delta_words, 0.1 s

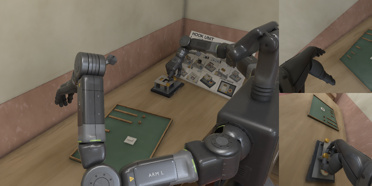R 194 778 1320, 0 100 0, -76 0 -65, 8, tips 18 31 106, 18 63 108, 7 45 63, -10 43 56, -22 42 51. L -208 520 706, 0 100 0, 78 0 -63, 96, tips 15 12 123, 21 -106 124, 4 -106 125, -13 -107 122, -28 -104 102. Base. Camera 845, -1 55 84, 100 1 0

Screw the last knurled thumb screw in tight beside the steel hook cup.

R right 0 cw 15 close 8t501507497i501492497r500500500l500500500 L right 0 B500500500
